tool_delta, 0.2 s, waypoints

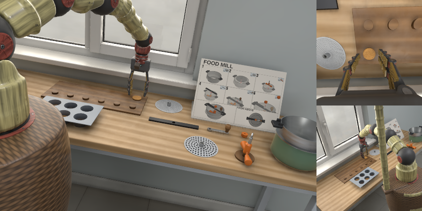R -27 614 1290, -1 100 -2, -99 0 13, 63. Base. Camera 668, 6 47 88, 99 -13 0

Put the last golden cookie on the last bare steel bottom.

R499500506501499500500 B500500500
